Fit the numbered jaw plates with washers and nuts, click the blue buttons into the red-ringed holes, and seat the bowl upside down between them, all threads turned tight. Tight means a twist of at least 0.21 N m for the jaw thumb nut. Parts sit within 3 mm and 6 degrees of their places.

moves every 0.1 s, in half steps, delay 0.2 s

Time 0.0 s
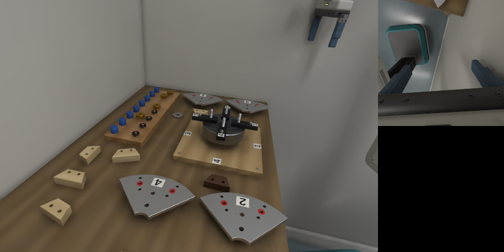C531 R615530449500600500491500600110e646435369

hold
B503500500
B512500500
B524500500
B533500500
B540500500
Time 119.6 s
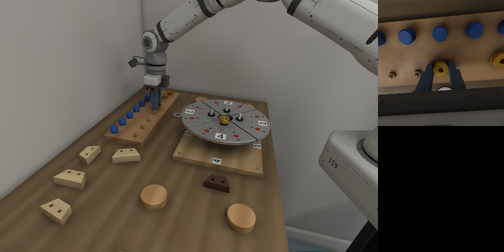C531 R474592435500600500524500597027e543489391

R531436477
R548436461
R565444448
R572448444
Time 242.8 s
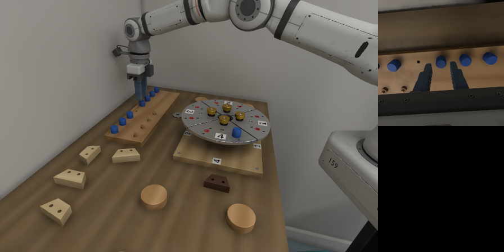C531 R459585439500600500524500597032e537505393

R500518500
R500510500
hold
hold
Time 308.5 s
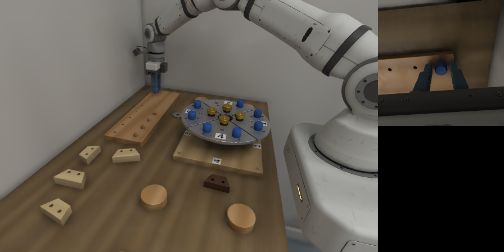C531 R469592476500600500524500597032e528496415

hold
hold
hold
hold
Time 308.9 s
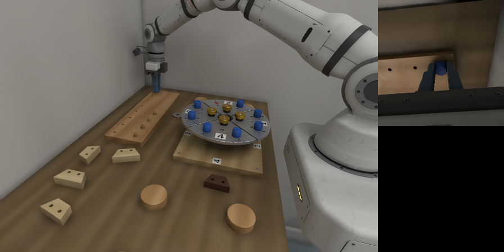C531 R469592476500600500524500597020e528496415

hold
R500482500
R501462498
R509446489
R522442476
R541448453
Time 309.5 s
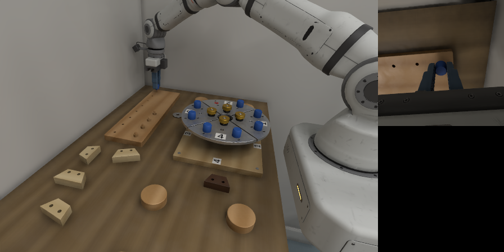C531 R469586475500600500524500597020e528493414

R559462431
R571470419
R572472418
R572472418
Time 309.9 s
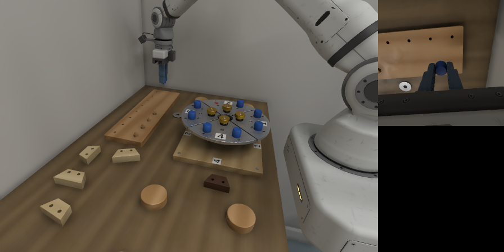C531 R479576464500600501524499597020e535476407

R573474416
R573474416
R572472418
R570472417
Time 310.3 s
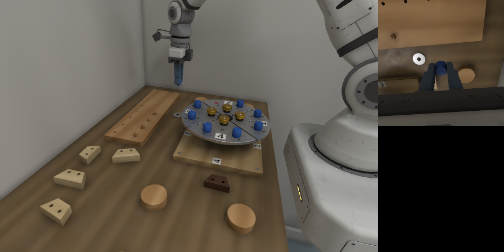C531 R495571446499600501524499597020e546457395

R570474417
R572478418
R571482419
R561488427
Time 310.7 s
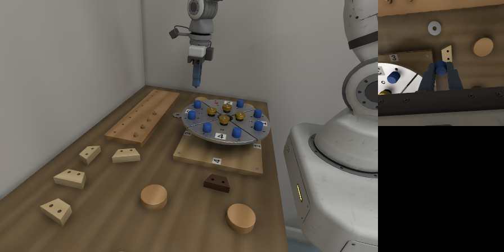C531 R511565428499600501524499597020e558445382

R551498440
R534516460
R520530479
R507528493
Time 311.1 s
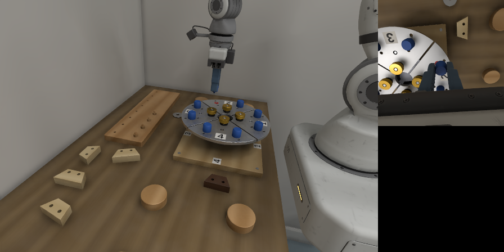C531 R524564413500600501524500597020e569437370

R501518498
R500508500
hold
hold
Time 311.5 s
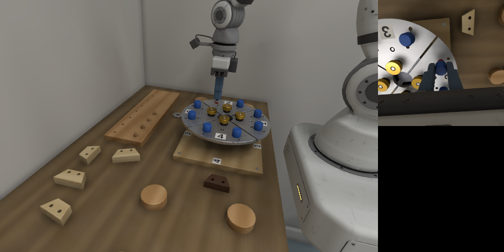C531 R525569411500600500524500597020e568438371

R500500500
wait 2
R500502500
R500504500
R500506500
R500508500
R500508500
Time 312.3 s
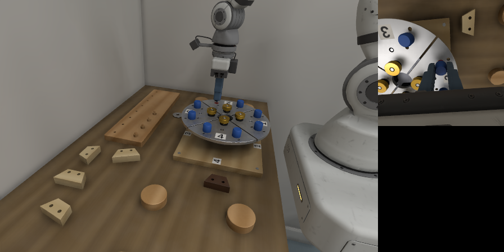C531 R525570411500600500524500597020e567438372

R500508500
R500508500
R500508500
R500506500
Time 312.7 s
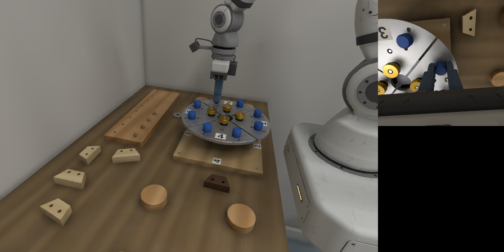C531 R525572411500600500524500597020e566439373

hold
hold
R500508500
R500512500
R501516498
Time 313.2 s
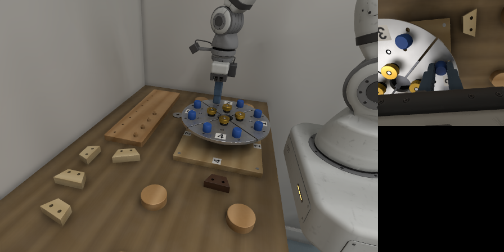C531 R525572411500600500524500597020e566439374

R501520498
R501522498
R502522501
R502522501
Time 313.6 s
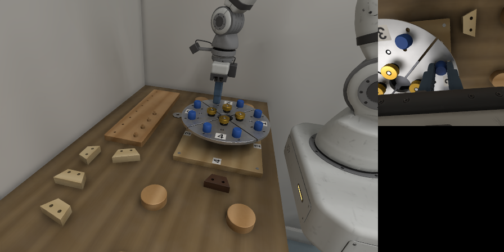C531 R525573411499600501524500597020e565439374

hold
R502516501
R502510501
R502506501
